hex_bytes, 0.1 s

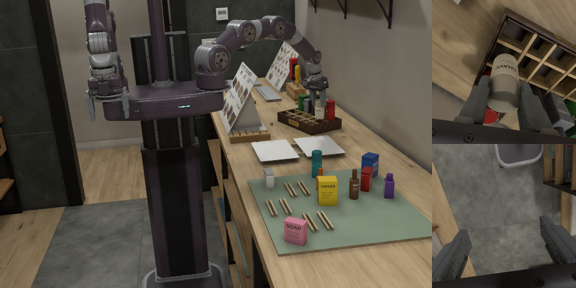R -360 389 1390, 0 100 0, 99 0 11, 94. L 432 571 2025, 18 97 15, -66 0 75, 39. Base. Camera 705, -2 34 94, 100 7 0

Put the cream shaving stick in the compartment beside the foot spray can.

8008008008008008000008217F3834800800800A4E800800800
